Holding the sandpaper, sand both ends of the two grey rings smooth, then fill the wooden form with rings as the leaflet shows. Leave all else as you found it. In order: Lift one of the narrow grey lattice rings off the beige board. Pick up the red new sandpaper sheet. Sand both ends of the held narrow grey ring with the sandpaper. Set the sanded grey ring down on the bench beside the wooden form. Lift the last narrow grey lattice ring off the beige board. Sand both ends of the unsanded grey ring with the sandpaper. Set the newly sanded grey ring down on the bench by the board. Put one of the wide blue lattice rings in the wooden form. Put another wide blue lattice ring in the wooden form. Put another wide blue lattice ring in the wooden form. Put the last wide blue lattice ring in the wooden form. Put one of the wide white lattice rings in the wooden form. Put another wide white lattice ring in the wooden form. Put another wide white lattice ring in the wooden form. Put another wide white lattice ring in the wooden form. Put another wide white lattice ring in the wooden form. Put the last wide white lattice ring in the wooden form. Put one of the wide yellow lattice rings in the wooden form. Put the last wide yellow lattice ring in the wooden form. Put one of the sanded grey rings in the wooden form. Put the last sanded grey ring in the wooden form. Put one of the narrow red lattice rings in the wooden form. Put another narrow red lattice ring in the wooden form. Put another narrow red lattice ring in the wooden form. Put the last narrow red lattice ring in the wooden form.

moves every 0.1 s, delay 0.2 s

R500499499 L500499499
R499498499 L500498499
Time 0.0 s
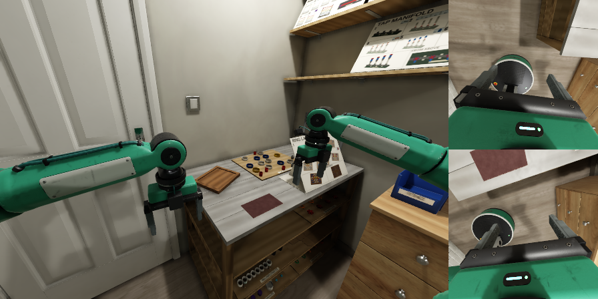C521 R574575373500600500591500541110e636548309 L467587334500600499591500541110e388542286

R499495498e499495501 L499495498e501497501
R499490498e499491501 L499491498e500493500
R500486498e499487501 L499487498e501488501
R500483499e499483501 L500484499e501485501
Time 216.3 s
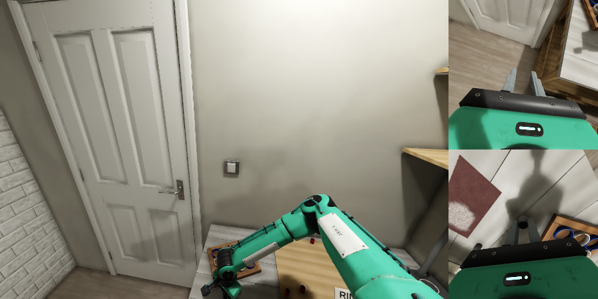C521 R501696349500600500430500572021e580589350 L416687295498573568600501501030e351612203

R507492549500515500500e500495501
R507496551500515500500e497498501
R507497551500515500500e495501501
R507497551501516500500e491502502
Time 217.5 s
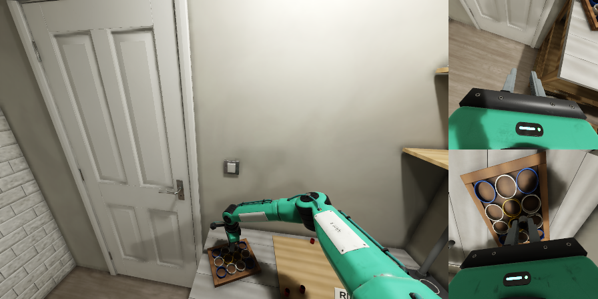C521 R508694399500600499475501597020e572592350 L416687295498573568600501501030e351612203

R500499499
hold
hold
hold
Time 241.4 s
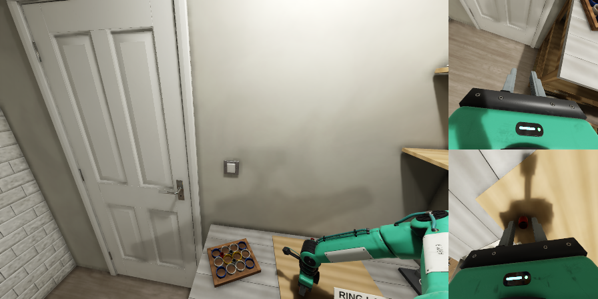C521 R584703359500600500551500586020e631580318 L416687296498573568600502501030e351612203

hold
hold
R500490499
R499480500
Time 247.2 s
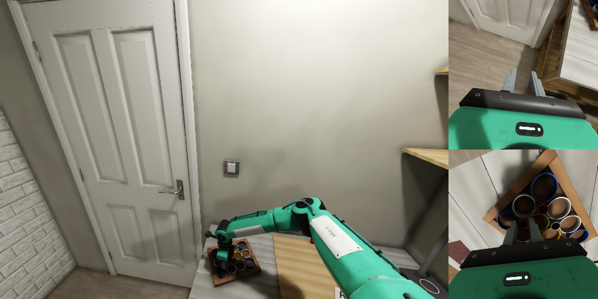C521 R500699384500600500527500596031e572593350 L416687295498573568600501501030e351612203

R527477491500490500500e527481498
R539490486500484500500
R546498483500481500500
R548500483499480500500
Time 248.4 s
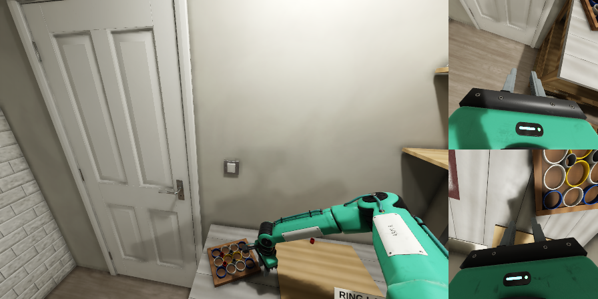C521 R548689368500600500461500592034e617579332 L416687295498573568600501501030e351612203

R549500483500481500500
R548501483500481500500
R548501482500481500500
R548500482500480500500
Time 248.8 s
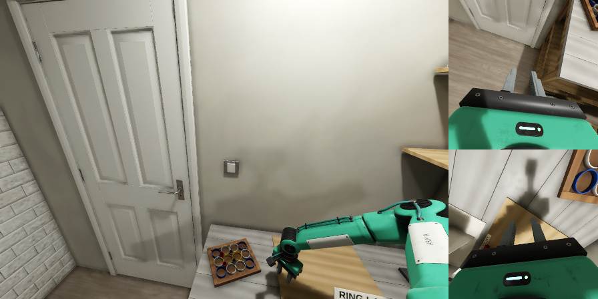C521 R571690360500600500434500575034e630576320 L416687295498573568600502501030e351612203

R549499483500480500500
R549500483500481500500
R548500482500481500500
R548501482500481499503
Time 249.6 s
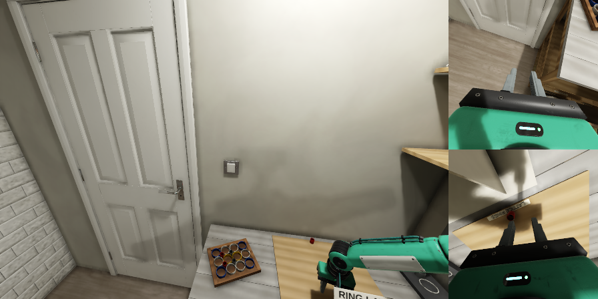C521 R608692347500600500406500533037e646569295 L416687296498573568600502501030e350612204

R502510498
hold
hold
hold
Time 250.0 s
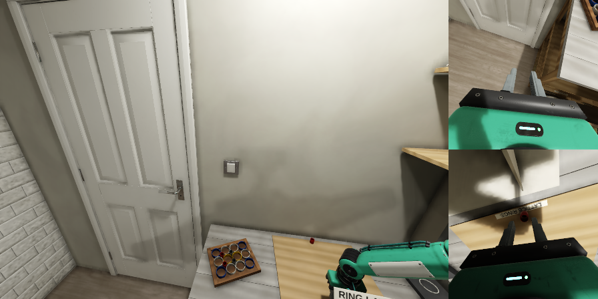C521 R612697346500600500404500527037e645570297 L416687296498574568600502501030e350612203

hold
hold
R498499500
hold
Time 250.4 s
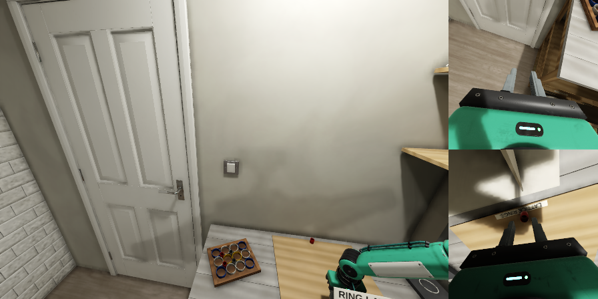C521 R612697346500600500404500527037e645570297 L416687296498573568600502501030e350612204

hold
hold
R499504497
R498509496
R498511496
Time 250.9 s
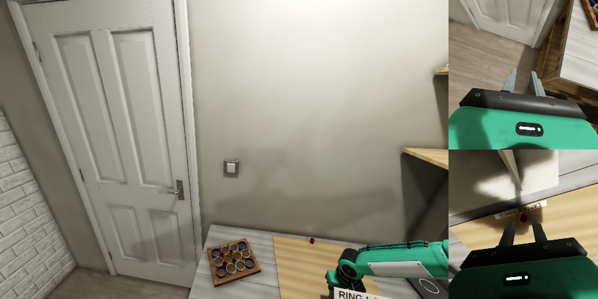C521 R612698346500600500404500527037e645570297 L416687296498573568600502501030e350612204

R499510498
R499507499
R500503499
R500500499
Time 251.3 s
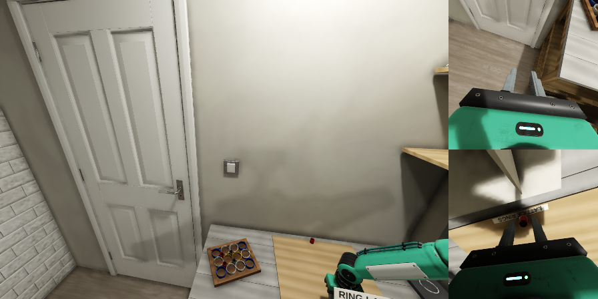C521 R611703345500600500404500527037e643572301 L416687296498573568600502501030e350612203

hold
R500499499500500500463
hold
hold
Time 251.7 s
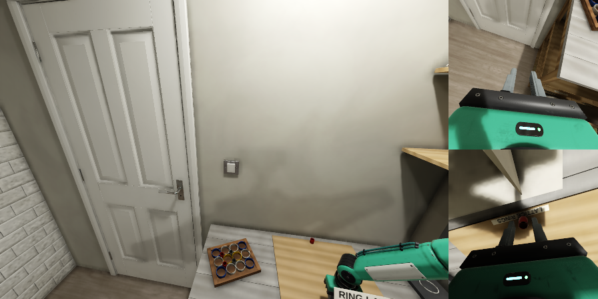C521 R612703345500600500404500527036e643572301 L416687296498573568600502501030e350612204

R499499499
hold
hold
hold
R500490499
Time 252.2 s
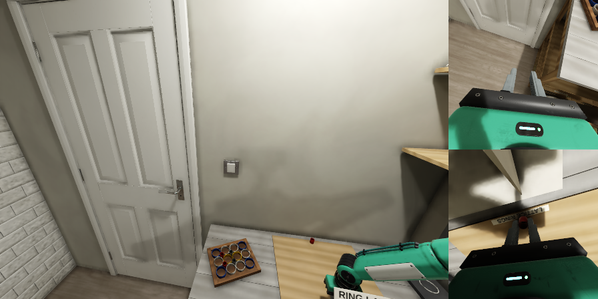C521 R611703345500600500404500527020e643572301 L416687296498573568600502501030e350612204

R499479500
R493467504
R484462508500499500500
R469472518500497500500
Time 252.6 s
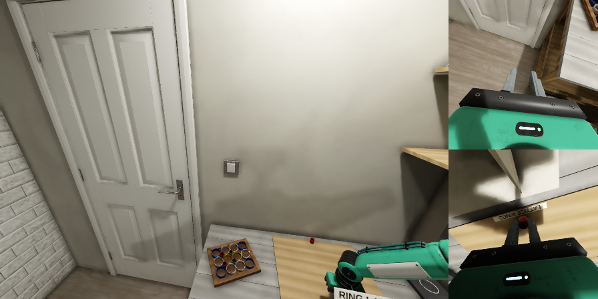C521 R610693346500600500404500527020e645569296 L416687296498573568600502501030e350612204

R457488526500496500500
R450498531499496500500
R450499531500496500500
R451499529501496500500
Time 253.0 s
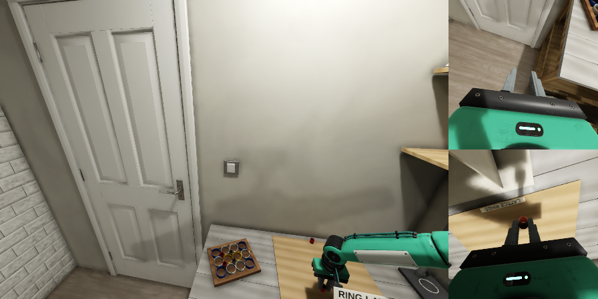C521 R592689357500600499402500521020e642572304 L416687296498574568600502501030e351612203

R452499528501496500500e472509539
R451499529500496500500
R451498531500496500500
R451499530500496500500
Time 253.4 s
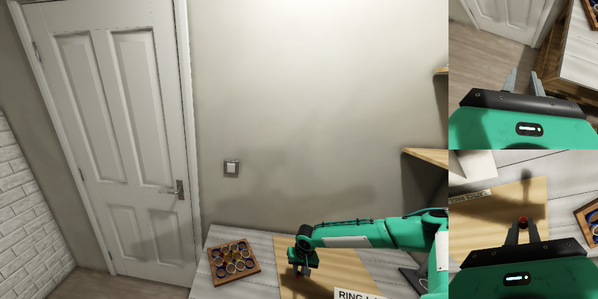C521 R575688368500600500401500516020e630576320 L416687296498573568600502501030e350612204

R451499529501496500500
R451499529501496500500
R452498529501496500500
R451498529500496500500e454509529
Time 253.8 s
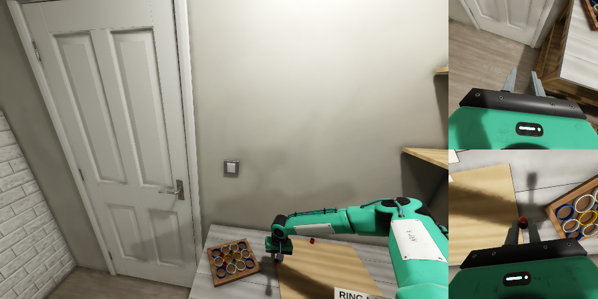C521 R552688383500600500400500510020e615581334 L416687295498573568600502501030e351612203

R451499529500496500500e452507527
R451499530501496501500e450508525
R453500529501497500500
R458504526501497500500
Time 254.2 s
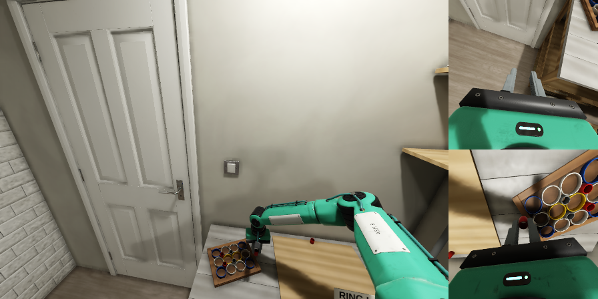C521 R534689394500600499400500505020e596584345 L416688295498573568600502501030e351612203

R466511520501497500500
R480516511
R493517504
R501511500
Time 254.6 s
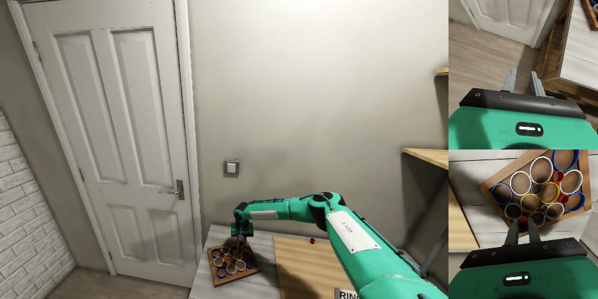C521 R519694403500600500400500501020e580590349 L416688295498573568600501501030e351612203

hold
hold
hold
hold
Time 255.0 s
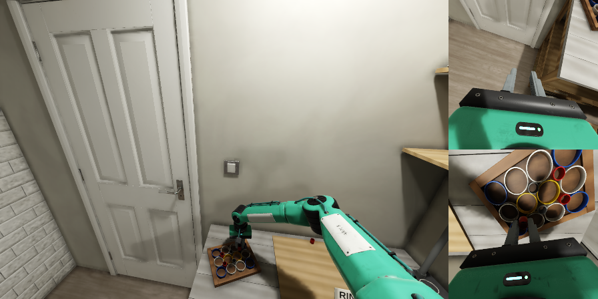C521 R519696403500600500400500501020e579592349 L416687295498573568600502501030e351612203

R500499499
R500500498
R501500497
R501500497
R501501497
R501502497
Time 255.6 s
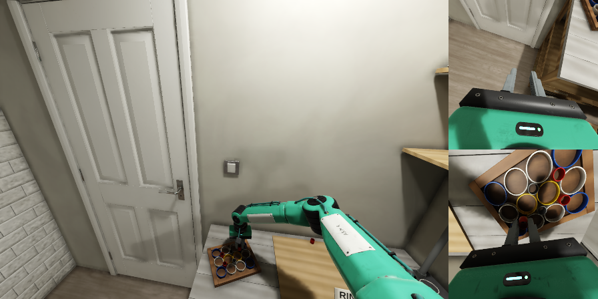C521 R520696403500600500400500501020e579592349 L416687295498573568600501501030e351612203

R501503498
R501504499
R500504499
R500504499
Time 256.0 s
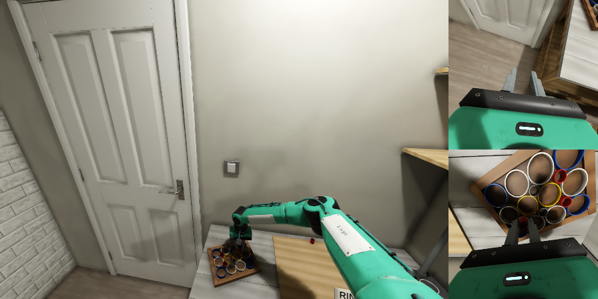C521 R520698402500600500400500501020e579593349 L416687295498573568600501501030e351612203

R500503499
R500504499
R500504499
R501503499
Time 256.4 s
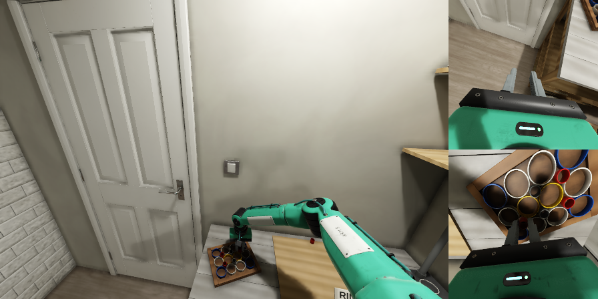C521 R520700402500600500400500501020e578595349 L416687295498573568600501501030e351612203

R501501499
R501500499500500500510
R500499499500500500504
R500499499
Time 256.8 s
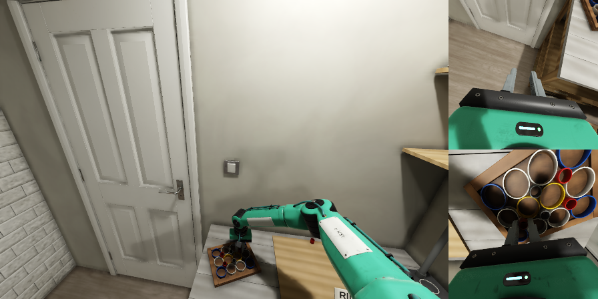C521 R520701402500600500400500501020e577595348 L416687295498573568600501501030e351612203

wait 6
R501499499
R502499499
hold
hold
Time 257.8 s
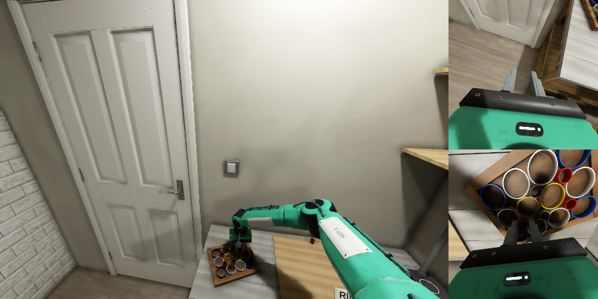C521 R520701402500600500400500501024e578595348 L416687295498573568600501501030e351612203

hold
hold
R500489499500500500507
R502479499e505486503
R512469501501502500500
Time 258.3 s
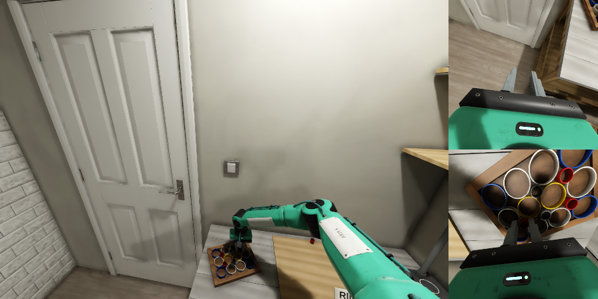C521 R520700402500600500400500501024e578595348 L416687295498573568600501501030e351612203

R524467503503505499500
R541478506506509498500
R553492508507511497500
R559500508507512496500e531493488
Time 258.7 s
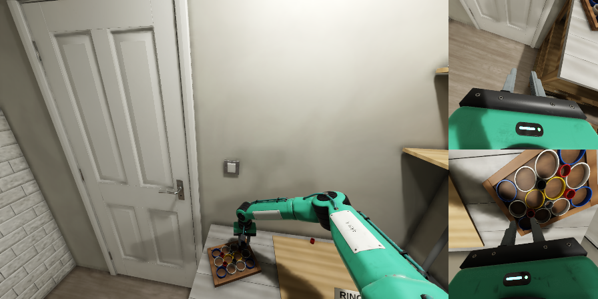C521 R533688404502600506401502510031e589586347 L416687295498573568600501501030e351612203

R559501509508512496503e528492488
R559500509508513496500e527494487
R560499509508513497500e526495486
R560500508508512497500e524496486
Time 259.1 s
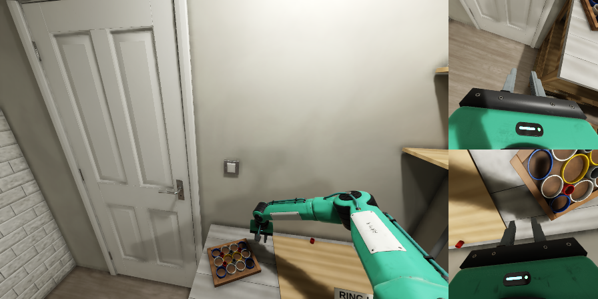C521 R554689407509599515404505526034e602583342 L416687295498573568600502501030e351612203

R559500508509512496500
R559500507509512496500
R559499508508512496500
R559499508508513496500
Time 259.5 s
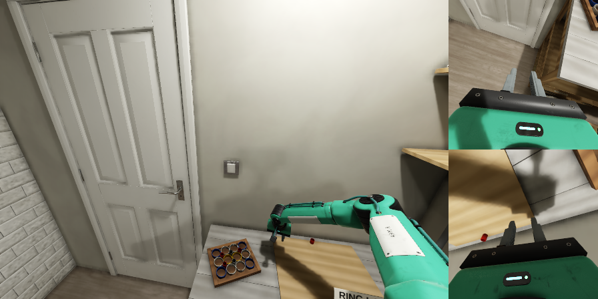C521 R582690412518595525411505546034e612582335 L416688295498573568600502501030e351612203

R559499508508513496500e511499492
R559500507508512496500
R558499507509512497503
R556503506508512497500
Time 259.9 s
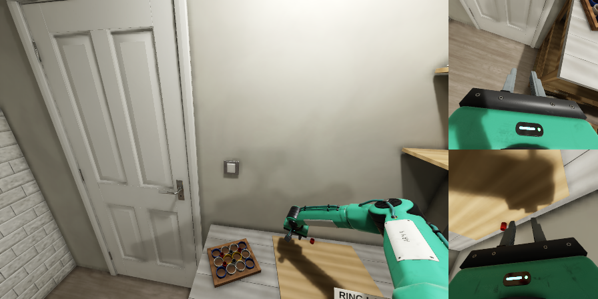C521 R604690415527591531420503560034e618581331 L416687295498573568600502501030e351612203

R549506506508511497500
R531512504505507497500
R514515501
R502510500
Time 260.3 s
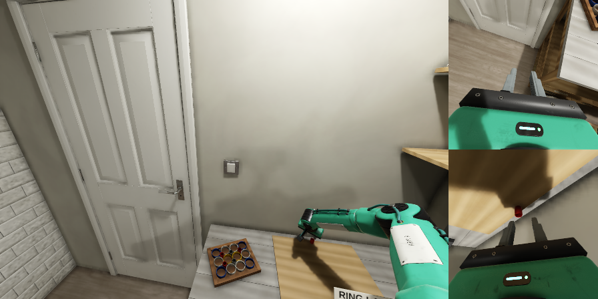C521 R624694418535587535430500572037e619585329 L416687295498573568600502501030e350612203

hold
R499498498
hold
hold
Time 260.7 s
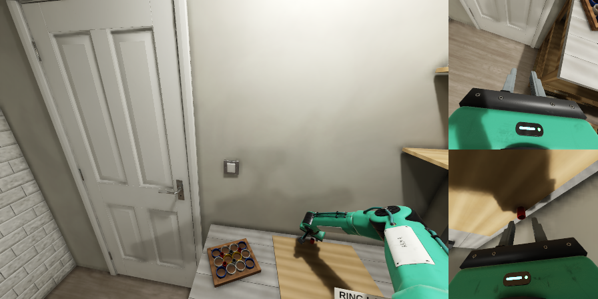C521 R625696418536587535430500572037e618587330 L416687295498573568600502501030e351612203

R499499499
R498499499
R498499499
hold
hold
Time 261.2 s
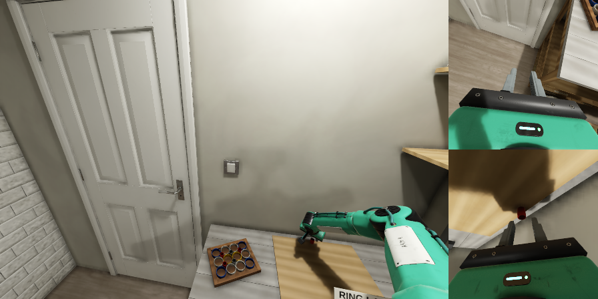C521 R624696418536587535430500571037e618587330 L416687295498573568600502501030e351612203

R502504500
R504510501
R505513501
R505511501e490509505
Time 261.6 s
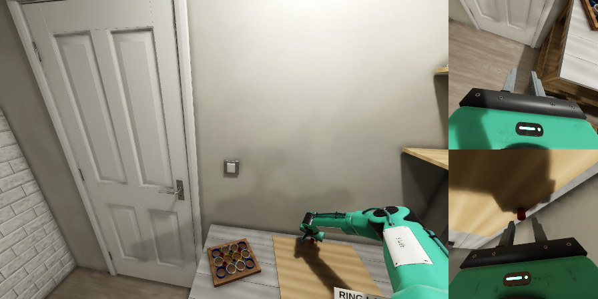C521 R625699418536587535430500571037e616588331 L416687295498573568600502501030e351612203

R503507500e491506506
R501503500
hold
R500499499
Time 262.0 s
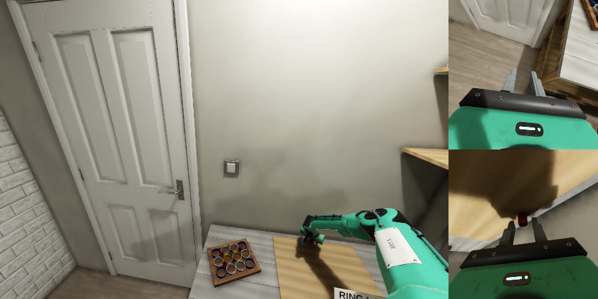C521 R627703419536587535430500571037e614591332 L416687295498573568600502501030e351612203

hold
R500498499500500500463
hold
hold
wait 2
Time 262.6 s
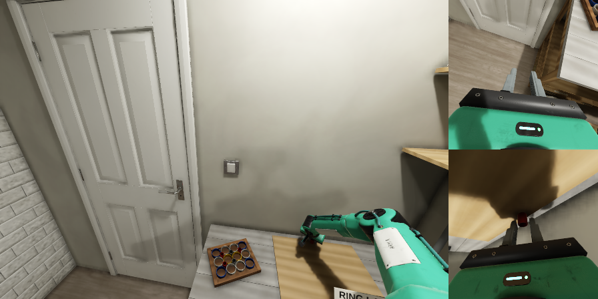C521 R627703419536587535430500571020e613591332 L416687295498573568600502501030e351612203

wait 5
R500498498
hold
hold
hold
R500489499
R499479499
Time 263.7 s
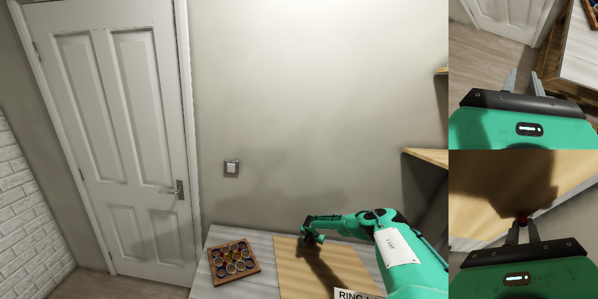C521 R627703419536587535430500571020e614591332 L416687295498573568600502501030e351612203

R493467497
R483462494500499500500
R467471490500497500500
R453486487500496500500
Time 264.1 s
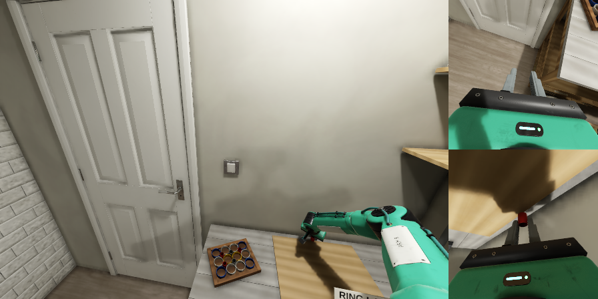C521 R625693418536587535430500571020e620583329 L416687295498573568600502501030e351612203

R446496485500496500500e496496504
R444499485500496500500e492498507
R444499484500496500500e488500511
R445499484500496500500
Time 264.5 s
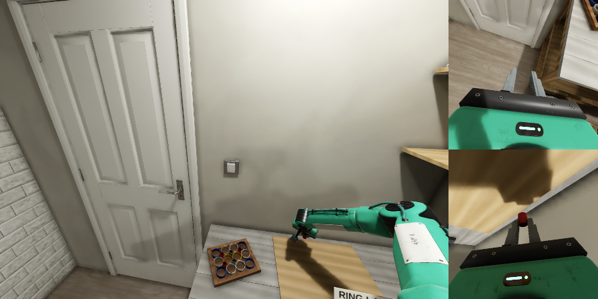C521 R606688413534586537426500567020e620581329 L416687295498573568600502501030e351612203

R445498484500496500500
R446498484500496501500
R445499484500496501500
R445499485500496500500
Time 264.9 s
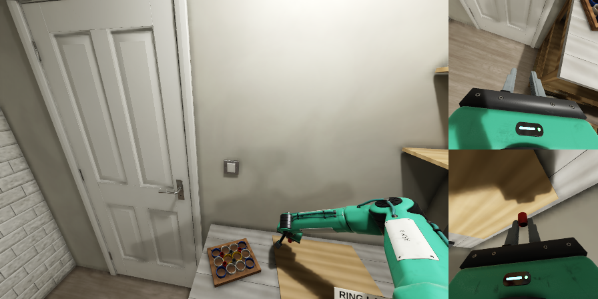C521 R580687406531586539422500562020e615582333 L416687295498573568600502501030e351612203

R444499485500496500500e472505518
R445499484500496500500
R446498484500496500500
R446498484499496500500
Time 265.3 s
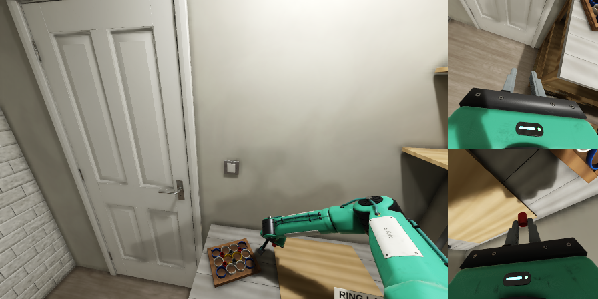C521 R557687400529586541418500558020e605584340 L416687295498573568600502501030e351612203

R445498484500496500500
R446500484500496500500e463509515
R453505486500497500500e466509512
R463511490500497500500e469511509
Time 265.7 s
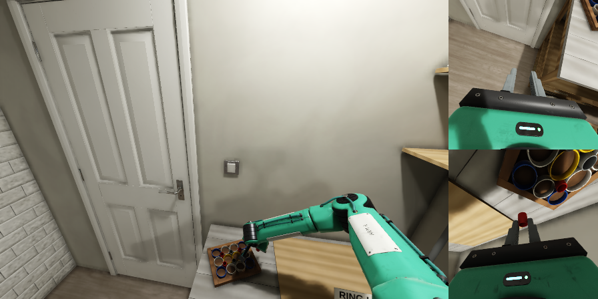C521 R534687394527587543415500553020e593587346 L416687295498573568600502501030e351612203

R479517493
R492517496
R500511499
hold
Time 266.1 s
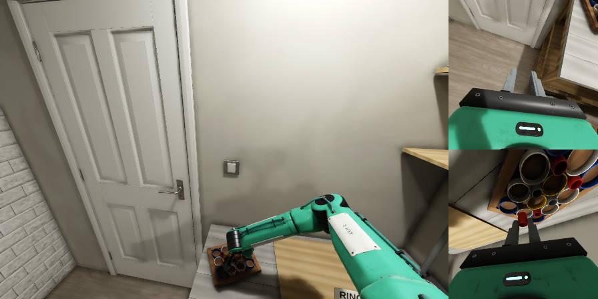C521 R524693391526587543414501551020e584592348 L416687295498573568600501501030e351612203

hold
hold
hold
hold
R501499500
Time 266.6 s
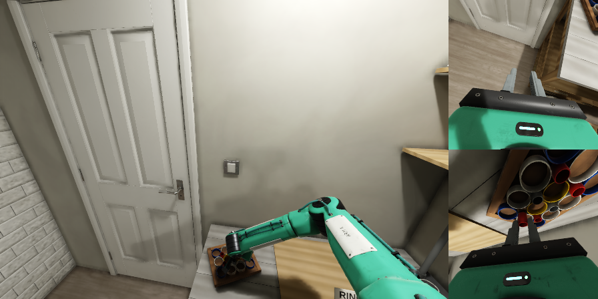C521 R524694391525587543414500551020e583593348 L416687295498573568600501501030e351612203

R502499500
hold
hold
hold
R500500499
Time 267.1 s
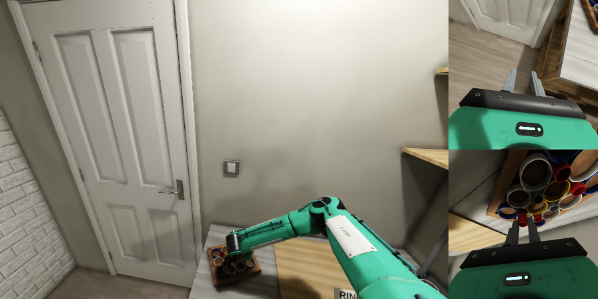C521 R524694391526587543414500551020e583593348 L416687295498573568600501501030e351612203

R499502499
R499503499
R500503499
R500504499
R500504499
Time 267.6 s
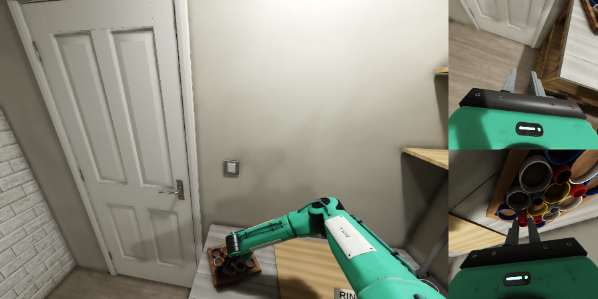C521 R524696391526587543414500551020e583593348 L416687295498573568600501501030e351612203

R500504499
R500504499
R500505499
R501504499
